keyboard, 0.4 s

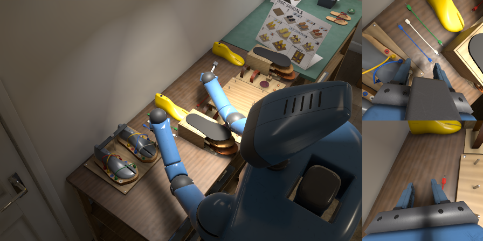R 170 1404 1585, 10 66 75, 97 11 -22, 44. L -91 1348 1141, 2 91 42, 100 -3 2, 60. Base. Camera 2285, 0 75 67, 100 0 0

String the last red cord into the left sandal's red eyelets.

R> d47 f12 i1 e9 l6 L> d12 f10 w14 i3 q5 j2
